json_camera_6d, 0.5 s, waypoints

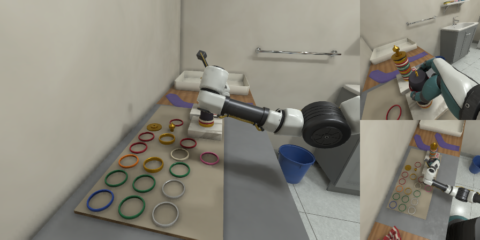R 121 -110 764, -33 28 90, 86 -30 41, 62, tips 16 8 124, 24 84 125, 6 87 125, -10 40 63, -21 39 57. Base. Camera 438, 2 -89 -45
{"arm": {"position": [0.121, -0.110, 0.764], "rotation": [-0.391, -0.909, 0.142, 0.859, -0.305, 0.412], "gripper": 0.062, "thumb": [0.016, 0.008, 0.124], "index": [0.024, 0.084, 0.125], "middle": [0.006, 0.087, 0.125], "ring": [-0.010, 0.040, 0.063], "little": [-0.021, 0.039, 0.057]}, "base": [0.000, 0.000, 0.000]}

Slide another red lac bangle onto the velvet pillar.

{"arm": {"position": [0.120, -0.034, 0.803], "rotation": [-0.397, -0.906, 0.147, 0.857, -0.309, 0.412], "gripper": 0.047, "thumb": [0.015, 0.013, 0.124], "index": [0.024, 0.084, 0.125], "middle": [0.007, 0.085, 0.124], "ring": [-0.010, 0.041, 0.063], "little": [-0.021, 0.039, 0.057]}, "base": [0.000, 0.000, 0.000]}
